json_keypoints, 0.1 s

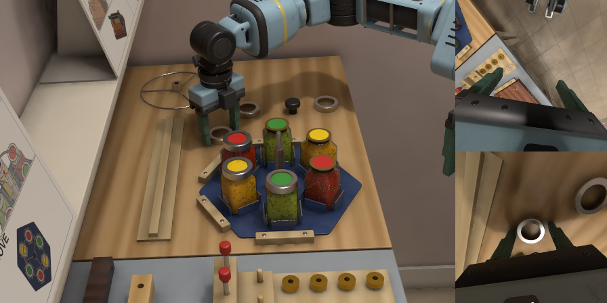R 359 -666 16, 0 0 -100, -100 4 0, 67. L 431 -32 252, 0 0 -100, 0 100 0, 110. Base. Camera 1119 285 805, -52 -64 -57, -74 66 -6
{"right": {"points": [359.3, -666.3, 136.5, 402.4, -668.4, 16.4, 315.4, -664.5, 16.6]}, "left": {"points": [430.7, -31.8, 372.1, 430.8, 33.1, 252.0, 431.1, -96.9, 252.1]}, "base": [0.0, 0.0, 0.000]}

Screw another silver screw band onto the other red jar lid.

{"right": {"points": [359.2, -665.7, 135.7, 392.2, -667.5, 15.6, 325.6, -664.5, 15.7]}, "left": {"points": [430.7, -31.7, 372.1, 430.8, 33.2, 252.0, 431.0, -96.8, 252.1]}, "base": [-0.1, 0.0, 0.000]}
